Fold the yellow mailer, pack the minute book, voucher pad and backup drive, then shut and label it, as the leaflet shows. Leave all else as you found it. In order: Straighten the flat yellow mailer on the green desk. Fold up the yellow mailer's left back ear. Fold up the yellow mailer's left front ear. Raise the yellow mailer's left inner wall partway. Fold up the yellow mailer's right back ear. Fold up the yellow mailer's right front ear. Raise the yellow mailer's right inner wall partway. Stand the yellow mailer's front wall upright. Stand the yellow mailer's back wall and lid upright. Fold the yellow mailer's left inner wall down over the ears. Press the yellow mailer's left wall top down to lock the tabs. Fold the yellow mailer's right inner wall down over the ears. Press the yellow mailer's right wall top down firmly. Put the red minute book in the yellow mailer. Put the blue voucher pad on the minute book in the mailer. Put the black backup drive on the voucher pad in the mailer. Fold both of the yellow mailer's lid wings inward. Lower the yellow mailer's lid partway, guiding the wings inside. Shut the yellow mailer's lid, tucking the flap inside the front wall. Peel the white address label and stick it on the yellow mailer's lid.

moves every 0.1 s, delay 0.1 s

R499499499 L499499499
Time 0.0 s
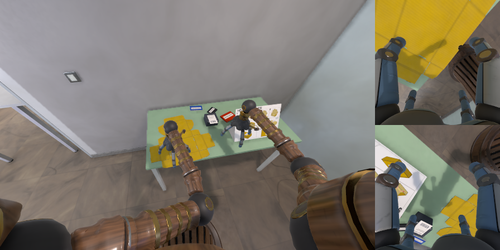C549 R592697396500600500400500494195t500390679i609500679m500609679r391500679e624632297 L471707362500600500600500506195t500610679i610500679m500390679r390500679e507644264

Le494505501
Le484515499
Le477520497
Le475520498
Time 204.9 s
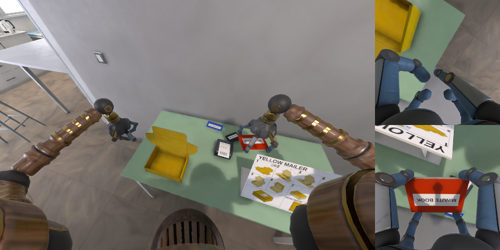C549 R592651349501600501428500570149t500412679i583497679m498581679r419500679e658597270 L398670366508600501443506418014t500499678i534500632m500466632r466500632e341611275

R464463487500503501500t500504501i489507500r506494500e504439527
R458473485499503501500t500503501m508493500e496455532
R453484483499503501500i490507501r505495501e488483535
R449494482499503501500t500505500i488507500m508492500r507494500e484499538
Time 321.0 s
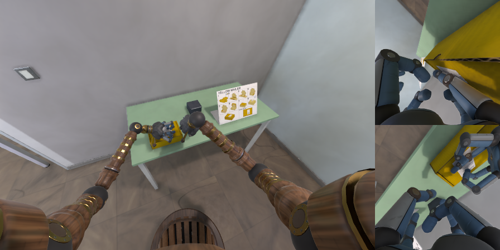C549 R495669389481584551469445578020t500483679i474500614m500522679r405500679e586655300 L469692398581551529452586483011t500497677i534500632m500466632r466500632e390659275

L497486497500500500500t500505502e493496501
L489483494500500502500t500502501e488494500
L478483490499500504500t500500501
L466482485498500506500t500499500
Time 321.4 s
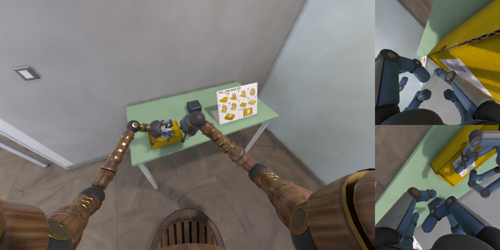C549 R495669388481584551469445578020t500483679i474500614m500522679r405500679e586655300 L465686396580553529450585483016t500501679i534500632m500466632r466500632e388658274

L459482481497500508500
L456482479496501509500e474488492
L455483479496501509500e472485494
L454483480496501509500e472484494
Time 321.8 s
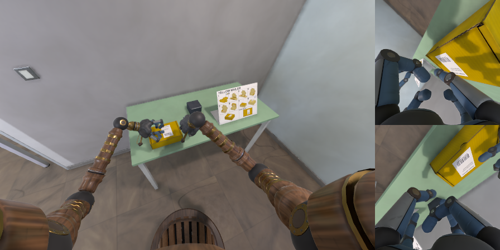C549 R495669389481584551469445578020t500483679i474500614m500522679r405500679e586655300 L447679388573563527441578479015t500500679i534500632m500466632r466500632e380655269

L456483480496501509500e474484494
L457482480496501509500e475483495
L460484482497501508500e477483496
L470488486497501506500
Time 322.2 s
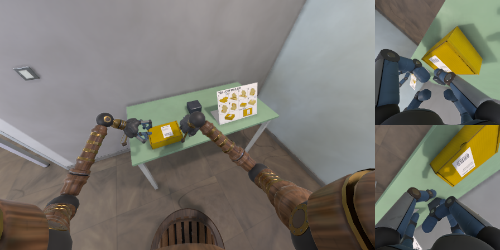C549 R495669389481584551469445578020t500483679i474500614m500522679r405500679e586655300 L427673380564573524431568475015t500500679i534500632m500466632r466500632e369650264

L482492491498501504500
L492496496
L499498498499500501500
hold
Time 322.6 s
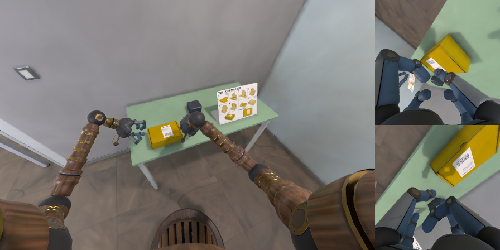C549 R495669389481584551469445578020t500483679i474500614m500522679r405500679e587655300 L420670377561576522428565474015t500500679i534500632m500466632r466500632e364646262

hold
hold
hold
hold
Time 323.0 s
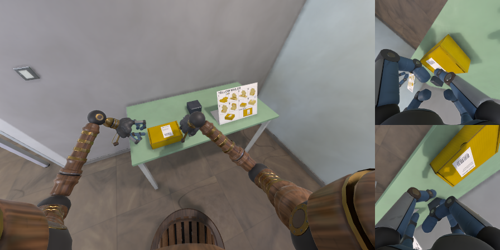C549 R495669389481584551469445578020t500483679i474500614m500522679r405500679e586655300 L420670377560577522428564474015t500500679i534500632m500466632r466500632e363646262

hold
hold
hold
hold
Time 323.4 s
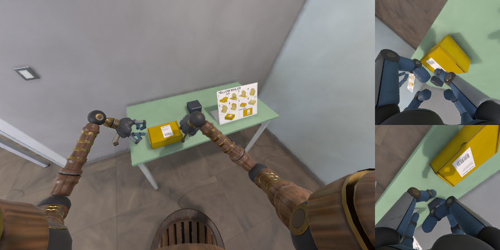C549 R495669389481584551469445578020t500483679i474500614m500522679r405500679e586655300 L420670377560577521428564474015t500500679i534500632m500466632r466500632e363646262

done
